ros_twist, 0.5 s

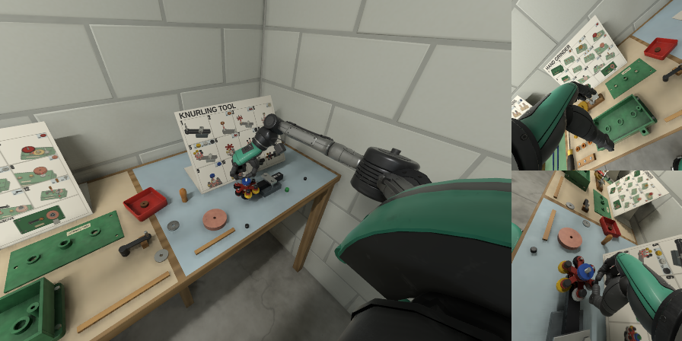R 538 -361 919, 0 0 -100, 39 92 0, 1, tips 17 34 106, 19 57 107, 7 45 63, -10 43 56, -21 41 51. L 438 264 1102, 0 0 -100, -100 0 0, 96, tips 15 12 123, 21 -106 124, 4 -106 125, -13 -107 122, -28 -104 102. Base. Head -38 34. Camera 100 -54 1368, 61 -51 -61, -61 -79 4

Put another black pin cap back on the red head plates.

right_twist: {linear: {x: 0.001, y: 0.000, z: 0.014}, angular: {x: 0.00, y: 0.00, z: 0.00}}
right_gripper: {position: 0.000}
right_thumb: {thumb_x: 0.000, thumb_y: 0.000, thumb_z: 0.000}
right_index: {index_x: 0.000, index_y: 0.000, index_z: 0.000}
right_middle: {middle_x: 0.000, middle_y: 0.000, middle_z: 0.000}
right_ring: {ring_x: 0.000, ring_y: 0.000, ring_z: 0.000}
right_little: {little_x: 0.000, little_y: 0.000, little_z: 0.000}
left_twist: {linear: {x: 0.000, y: 0.000, z: 0.000}, angular: {x: 0.00, y: 0.00, z: 0.00}}
left_gripper: {position: 0.096}
left_thumb: {thumb_x: 0.000, thumb_y: 0.000, thumb_z: 0.000}
left_index: {index_x: 0.000, index_y: 0.000, index_z: 0.000}
left_middle: {middle_x: 0.000, middle_y: 0.000, middle_z: 0.000}
left_ring: {ring_x: 0.000, ring_y: 0.000, ring_z: 0.000}
left_little: {little_x: 0.000, little_y: 0.000, little_z: 0.000}
cmd_vel: {linear: {x: 0.000, y: 0.000}, angular: {z: 0.000}}
head: {pan: 0.00, tilt: 0.00}
